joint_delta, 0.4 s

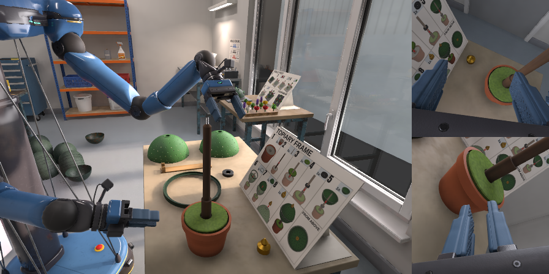R joints 6 -3 101 56 -48 54, 590 -130 132, 78 54 -31, 47 -18 86, 20. L joints 2 46 86 34 -93 149, 746 114 373, 53 -54 -65, -69 -72 4, 80. Torso joints 593. Base. Camera 870 -586 595, -25 89 -39, 96 28 1

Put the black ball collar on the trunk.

R535499548435380718500 L552396521460594503500 B500500500
